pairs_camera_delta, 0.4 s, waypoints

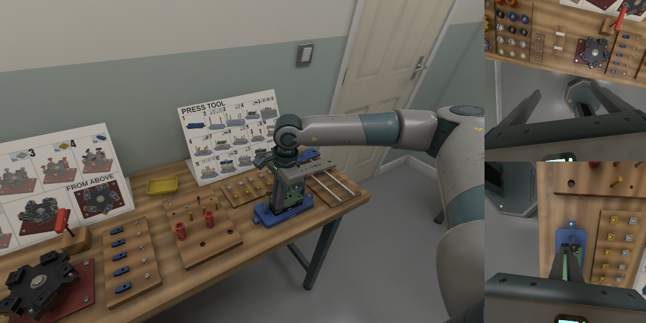R 112 132 706, -1 80 60, -39 -56 73, 8. L -502 194 229, 0 80 60, 68 -44 59, 128. Base. Camera 1420, 0 -79 -61

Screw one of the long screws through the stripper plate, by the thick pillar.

R: position x=+0 y=-2 z=-2 rotation rx=-0.1 ry=+10.8 rz=+8.2 grip=+15 | L: position x=+0 y=+0 z=+0 | base forward=+0 left=+0 turn_left=+0.0
